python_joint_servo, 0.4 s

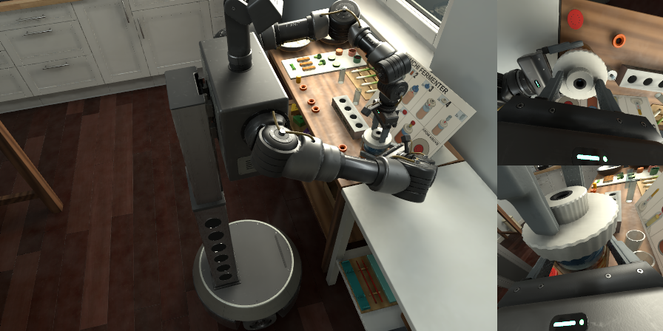R joints 73 18 -120 60 5 58 -118, 543 -5 98, -32 90 -31, 94 34 0, 94. L joints 101 -5 -112 76 -70 16 -13, 544 -7 179, 0 0 -100, 8 100 0, 60. Torso joints 788. Base. Camera -103 -843 1099, 12 66 -74, 97 -24 -5
right.servo_j([1.266, 0.309, -2.089, 1.055, 0.094, 1.008, -2.065])
right.gripper.move(0.094)
left.servo_j([1.755, -0.088, -1.960, 1.325, -1.217, 0.275, -0.225])
left.gripper.move(0.060)
torso.move(0.788)
base.move(0.000, 0.000, 0.000)

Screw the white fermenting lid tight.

right.servo_j([1.266, 0.309, -2.088, 1.055, 0.094, 1.010, -2.065])
right.gripper.move(0.080)
left.servo_j([1.752, -0.089, -1.955, 1.321, -1.223, 0.271, -0.103])
left.gripper.move(0.030)
